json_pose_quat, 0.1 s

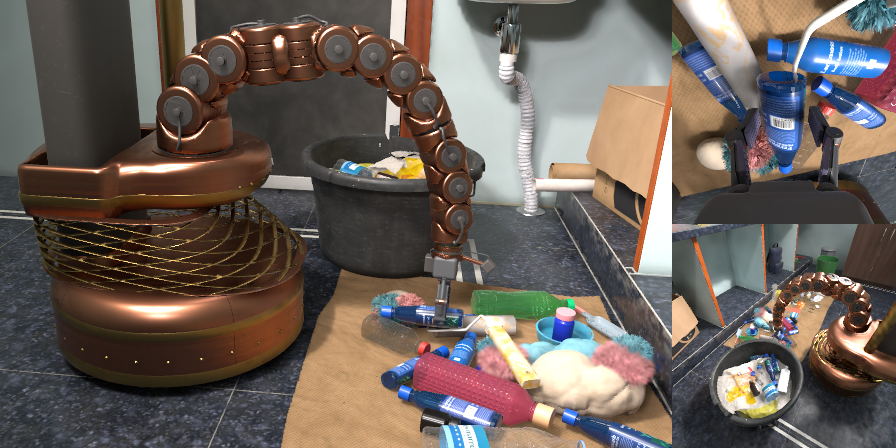R 599 14 85, -2 -14 -99, -13 -98 14, 63. Camera 498 -1346 808, -10 93 -36, 99 11 2
{"arm": {"position": [0.599, 0.014, 0.085], "rotation": [0.069, 0.995, -0.066, -0.006], "gripper": 0.063}}

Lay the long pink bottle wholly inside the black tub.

{"arm": {"position": [0.598, 0.014, 0.076], "rotation": [0.068, 0.995, -0.066, -0.004]}}
